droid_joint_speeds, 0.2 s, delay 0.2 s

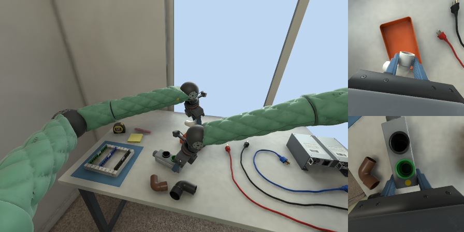R joints 103 28 -116 120 78 -47 -149, 635 71 43, 14 36 -92, 91 -41 -1, 50. L joints 81 30 -78 96 -106 79 10, 861 -4 142, 27 -24 -93, -81 -58 -8, 36. Torso joints 589. Camera 155 15 574, 86 13 -49, 15 -99 0

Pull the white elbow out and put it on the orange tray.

[-0.05, -0.01, -0.02, -0.02, -0.07, 0.01, 0.03, 0.64, -0.02, -0.15, -0.16, -0.13, -0.35, -0.09, -0.04, 0.76, 0.001]
